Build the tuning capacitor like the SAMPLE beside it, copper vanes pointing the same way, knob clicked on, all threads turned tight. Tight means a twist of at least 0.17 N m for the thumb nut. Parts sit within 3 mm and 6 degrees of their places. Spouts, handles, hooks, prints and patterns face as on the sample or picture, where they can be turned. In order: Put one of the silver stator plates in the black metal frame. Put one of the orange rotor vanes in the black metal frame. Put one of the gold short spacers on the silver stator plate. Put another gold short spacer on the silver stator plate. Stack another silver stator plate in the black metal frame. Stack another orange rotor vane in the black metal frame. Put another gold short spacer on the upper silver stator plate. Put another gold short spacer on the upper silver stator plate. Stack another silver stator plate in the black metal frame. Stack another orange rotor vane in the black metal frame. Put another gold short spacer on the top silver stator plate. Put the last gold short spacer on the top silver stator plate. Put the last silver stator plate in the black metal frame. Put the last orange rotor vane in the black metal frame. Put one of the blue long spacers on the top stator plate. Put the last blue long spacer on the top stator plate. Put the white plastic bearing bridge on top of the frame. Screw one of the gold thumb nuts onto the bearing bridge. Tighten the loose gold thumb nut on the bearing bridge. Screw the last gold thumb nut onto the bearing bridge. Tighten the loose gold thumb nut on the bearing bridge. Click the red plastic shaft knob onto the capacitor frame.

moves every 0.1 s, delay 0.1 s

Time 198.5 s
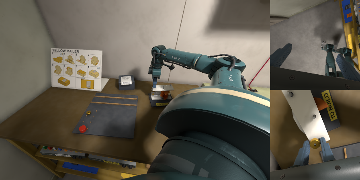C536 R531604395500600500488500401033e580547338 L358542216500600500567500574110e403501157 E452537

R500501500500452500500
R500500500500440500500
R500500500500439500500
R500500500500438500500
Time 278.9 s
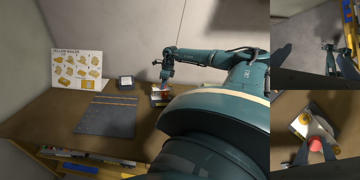C536 R545603391500600500546500589031e589538331 L358543217500600500567500574110e403501158 E452537

R499505500
R499503500
R499502500
R499501500
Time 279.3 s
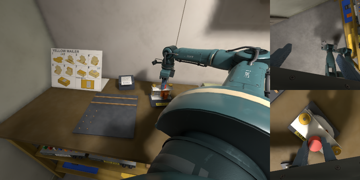C536 R545603390500600499546500589031e589538330 L358543216500600500567500574110e403501157 E452537

hold
R499500500
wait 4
R499499500
hold
hold
hold
R499498500500500500513
hold
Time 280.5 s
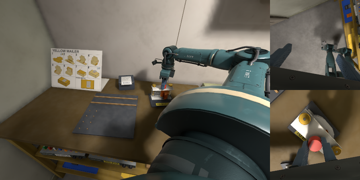C536 R545603390500600500545500589037e589538330 L358542216500600500567500574110e402501157 E452537

hold
hold
R500497500
R500491500
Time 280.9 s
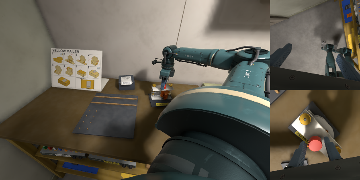C536 R545602390500600499546500589044e589538330 L358543216500600500567500574110e402501157 E452537

R500480500
R500468499
R500463492
R499465482
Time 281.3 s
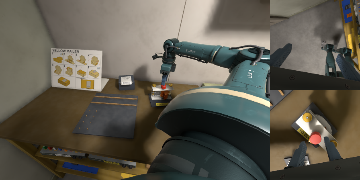C536 R544591389500600500546500589044e590537329 L358543216500600500567500574110e402501157 E452537

R498473475
R497482471
R497491474
R498495481
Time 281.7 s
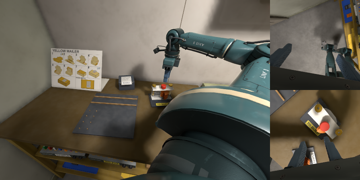C536 R543582378500600500546500589044e594532322 L358543216500600500567500574110e403501157 E452537

R499498490
hold
R500500499
hold
R500500500
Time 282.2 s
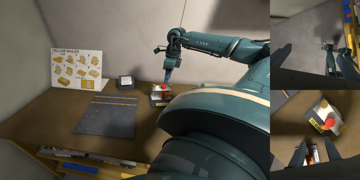C536 R543581375500600499546500589044e595531321 L358543216500600500567500574110e403501157 E452537

hold
hold
R501501501
hold
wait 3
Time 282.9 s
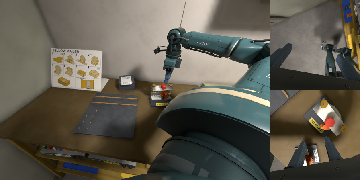C536 R543582376500600499546500589044e595531321 L358543216500600500567500574110e402501157 E452537

hold
hold
hold
hold
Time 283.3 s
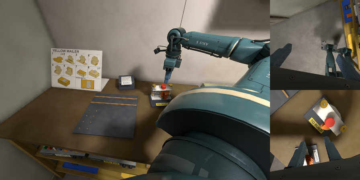C536 R543582376500600499546500589044e595531321 L358543216500600500567500574110e403501157 E452537

hold
hold
hold
hold
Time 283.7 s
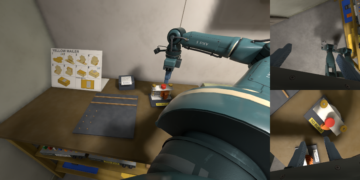C536 R543582376500600499546500589044e595531321 L358543216500600500567500574110e403501157 E452537

done
